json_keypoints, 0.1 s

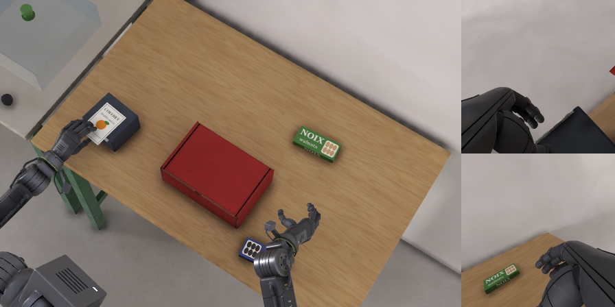R 619 -253 180, 60 56 -57, 69 -73 0, 62, tips 12 2 104, 18 76 105, 3 77 105, -11 78 102, -23 78 91. L 530 356 79, 84 -11 -53, -53 6 -85, 31, tips 13 -18 104, 17 -61 105, 4 -62 105, -11 -62 102, -23 -63 92. Base. Camera -5 -433 1905, 35 21 -91, 55 -84 1
{"right": {"points": [547.6, -321.1, 249.0, 590.9, -223.6, 180.3, 647.3, -283.2, 180.3], "thumb": [12.5, 2.1, 104.1], "index": [17.8, 76.4, 105.1], "middle": [3.4, 77.2, 104.9], "ring": [-10.9, 77.5, 102.0], "little": [-22.9, 77.7, 90.7]}, "left": {"points": [429.4, 368.7, 142.4, 517.0, 357.3, 57.2, 543.7, 354.1, 100.3], "thumb": [12.7, -18.0, 104.4], "index": [17.3, -61.3, 105.2], "middle": [3.8, -61.6, 105.1], "ring": [-11.0, -61.9, 102.3], "little": [-23.3, -63.2, 91.9]}, "base": [0.0, 0.0, 0.000]}

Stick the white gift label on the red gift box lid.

{"right": {"points": [547.7, -320.7, 248.2, 590.9, -223.1, 179.6, 647.5, -282.8, 179.6], "thumb": [12.4, 2.3, 104.2], "index": [17.8, 76.6, 105.1], "middle": [3.4, 77.0, 104.8], "ring": [-10.9, 77.3, 102.0], "little": [-23.1, 78.5, 90.8]}, "left": {"points": [429.4, 369.3, 143.5, 519.4, 357.5, 62.3, 541.4, 354.8, 97.9], "thumb": [12.7, -23.0, 104.4], "index": [17.2, -56.3, 105.2], "middle": [3.8, -56.6, 105.1], "ring": [-11.0, -55.9, 102.3], "little": [-23.3, -58.2, 91.9]}, "base": [0.1, -0.1, 0.000]}
